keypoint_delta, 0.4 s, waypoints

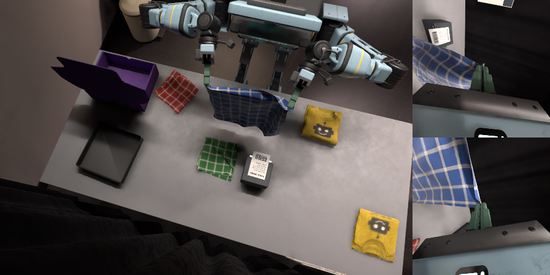R -37 952 515, -6 34 -94, -2 -94 -34, 1. L 266 976 427, -44 34 -83, -15 -94 -31, 3. Base. Camera 2142, -4 95 30, 100 4 0

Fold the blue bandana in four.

R500500500499496499500504502 L500500500499496499501504501
